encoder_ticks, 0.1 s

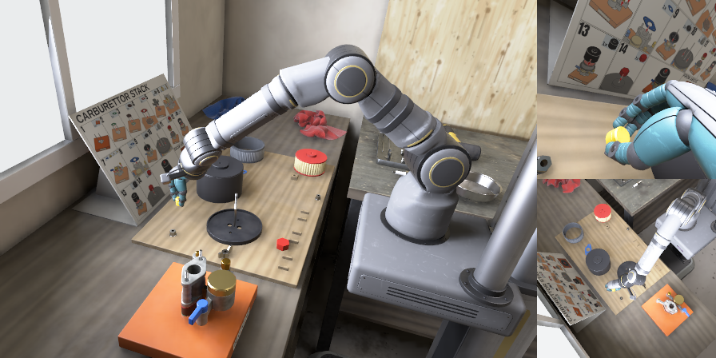R joints -18 46 -3 84 -49 39 94, 603 65 901, 0 0 -100, 75 -67 0, 14, tips 13 28 104, 20 54 105, 6 54 105. Torso joints 585. Base. Camera 209 779 1430, 21 -84 -49, -95 -29 9
1845,2575,2011,3002,1491,2491,3117,14,13,28,104,20,54,105,6,54,105,585,0,0,2048

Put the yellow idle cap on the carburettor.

1782,2467,2024,3142,1440,2436,3110,0,13,31,104,19,52,105,5,52,104,585,0,0,2048
